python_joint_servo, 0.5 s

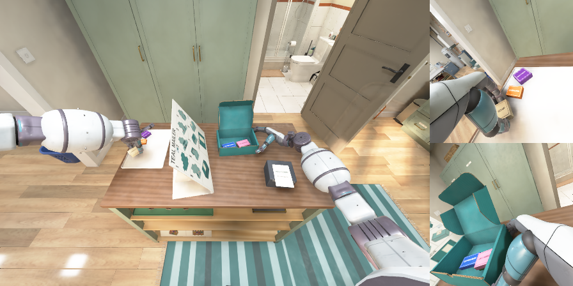R joints 32 35 -24 72 101 -49 -1, 741 -228 886, -7 86 -50, 100 8 -1, 119, tips 21 -21 146, 30 142 146, 6 141 148. L joints 95 55 -123 96 42 -67 116, 687 444 883, 2 3 -100, -62 -79 -4, 41, tips 21 -27 153, 30 -87 155, 6 -88 154. Torso joints 567. Base. Head 0 47. Camera 110 0 1547, 68 0 -73, 0 -100 0
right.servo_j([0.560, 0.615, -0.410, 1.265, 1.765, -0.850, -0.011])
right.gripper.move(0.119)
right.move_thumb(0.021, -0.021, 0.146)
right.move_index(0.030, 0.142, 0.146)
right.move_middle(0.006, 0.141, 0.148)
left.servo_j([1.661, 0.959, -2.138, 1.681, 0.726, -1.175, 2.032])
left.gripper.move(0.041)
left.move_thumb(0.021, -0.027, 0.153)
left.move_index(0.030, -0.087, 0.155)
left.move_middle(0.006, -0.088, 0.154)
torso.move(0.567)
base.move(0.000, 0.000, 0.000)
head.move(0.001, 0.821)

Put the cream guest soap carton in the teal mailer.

right.servo_j([0.560, 0.617, -0.411, 1.268, 1.763, -0.850, -0.008])
right.move_thumb(0.021, -0.013, 0.149)
right.move_index(0.030, 0.138, 0.148)
right.move_middle(0.005, 0.137, 0.149)
left.servo_j([1.803, 1.025, -2.120, 1.788, 0.810, -1.270, 1.936])
left.gripper.move(0.026)
left.move_thumb(0.022, -0.038, 0.151)
left.move_index(0.030, -0.080, 0.153)
left.move_middle(0.006, -0.084, 0.153)
